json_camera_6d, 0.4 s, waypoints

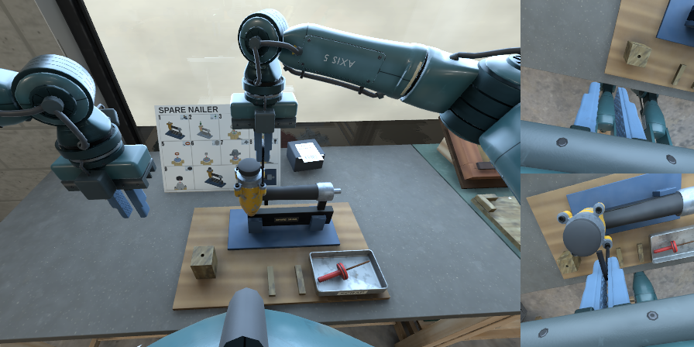R 5 -39 454, 0 74 67, 100 -3 4, 4. L -218 62 384, 1 73 68, 100 -3 3, 19. Base. Head -3 42. Camera 592, 0 -74 -67
{"right": {"position": [0.005, -0.039, 0.454], "rotation": [-0.050, -0.667, 0.743, 0.999, -0.032, 0.039], "gripper": 0.004}, "left": {"position": [-0.218, 0.062, 0.384], "rotation": [-0.043, -0.681, 0.731, 0.999, -0.034, 0.027], "gripper": 0.019}, "base": [0.000, 0.000, 0.000], "head": [-0.052, 0.739]}

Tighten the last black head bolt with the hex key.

{"right": {"position": [0.003, -0.037, 0.455], "rotation": [-0.673, -0.492, 0.552, 0.740, -0.451, 0.500], "gripper": 0.000}, "left": {"position": [-0.218, 0.062, 0.384], "rotation": [-0.043, -0.681, 0.731, 0.999, -0.034, 0.027], "gripper": 0.019}, "base": [0.000, 0.000, 0.000], "head": [-0.052, 0.739]}
